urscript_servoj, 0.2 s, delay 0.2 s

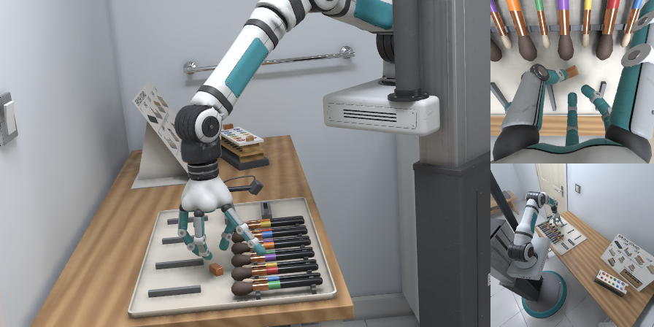R joints -87 59 70 0 51 6, 96 665 61, 1 0 -100, 15 99 0, 34, tips 0 -25 146, 113 -37 129, 14 20 147, -14 20 146, -110 -36 132. Torso joints 722. Base. Camera -885 1477 571, 70 -66 -26, -70 -71 -10
servoj([-1.5176, 1.0289, 1.2176, -0.0079, 0.8939, 0.1017])
rq_move(201)
set_thumb([0.000, -0.025, 0.146])
set_index([0.113, -0.037, 0.129])
set_middle([0.014, 0.020, 0.147])
set_ring([-0.014, 0.020, 0.146])
set_little([-0.110, -0.036, 0.132])
set_torso([0.722])
set_base([0.000, 0.000, 0.0000])

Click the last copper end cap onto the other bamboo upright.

servoj([-1.5171, 1.0350, 1.2166, -0.0054, 0.8852, 0.1016])
set_index([0.113, -0.036, 0.130])
set_middle([0.014, 0.020, 0.146])
set_ring([-0.014, 0.021, 0.146])
set_little([-0.114, -0.037, 0.128])
